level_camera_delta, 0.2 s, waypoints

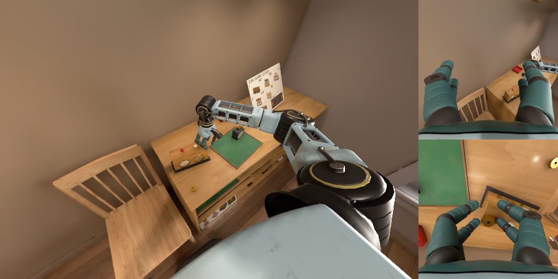R -12 541 452, 0 100 0, -69 0 -72, 29, tips 18 -23 131, 19 23 131, -19 24 131, -19 -24 131. L -375 112 132, 7 14 99, 100 1 -7, 112, tips 19 66 131, 19 -66 131, -19 -66 131, -19 66 131. Base. Head -33 48. Camera 673, 0 75 66, 100 0 0

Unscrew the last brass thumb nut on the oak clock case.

R491501495500566500501t500500500i500500500m500500500r500500500 L500500500 B500500500
